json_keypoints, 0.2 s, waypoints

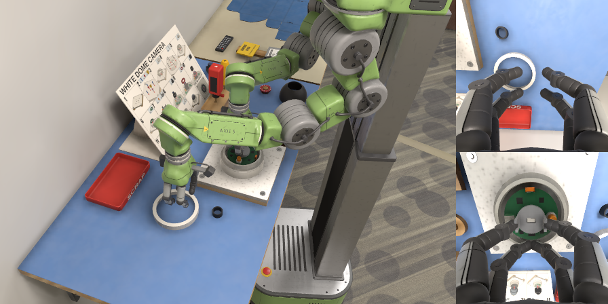R 296 72 115, 0 0 -100, 29 96 0, 37, tips 18 -27 146, 18 25 145, -18 3 146, -18 -7 146. L 434 325 170, 0 0 -100, 26 97 0, 27, tips 19 22 147, 18 -22 146, -18 -21 146, -18 22 147. Base. Camera 292 990 1042, 2 -69 -72, -100 -5 2
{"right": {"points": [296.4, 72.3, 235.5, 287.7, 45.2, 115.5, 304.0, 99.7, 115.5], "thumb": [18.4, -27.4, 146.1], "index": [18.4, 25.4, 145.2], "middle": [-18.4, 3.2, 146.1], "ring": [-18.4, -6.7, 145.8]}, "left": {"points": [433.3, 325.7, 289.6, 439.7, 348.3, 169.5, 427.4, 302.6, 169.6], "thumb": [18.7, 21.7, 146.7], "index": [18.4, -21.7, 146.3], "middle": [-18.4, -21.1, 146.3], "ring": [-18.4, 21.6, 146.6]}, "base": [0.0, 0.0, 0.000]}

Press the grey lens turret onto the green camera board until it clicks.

{"right": {"points": [297.3, 70.7, 225.2, 290.3, 50.8, 105.3, 301.9, 90.5, 105.2], "thumb": [18.4, 1.6, 135.1], "index": [18.4, -11.6, 129.2], "middle": [-18.4, -31.8, 121.1], "ring": [-18.4, 28.3, 122.8]}, "left": {"points": [434.6, 325.9, 289.2, 440.8, 348.4, 169.1, 428.5, 302.5, 169.3], "thumb": [18.7, 22.5, 146.4], "index": [18.4, -21.8, 145.7], "middle": [-18.4, -20.7, 146.4], "ring": [-18.4, 21.4, 146.6]}, "base": [0.2, -0.4, 0.000]}
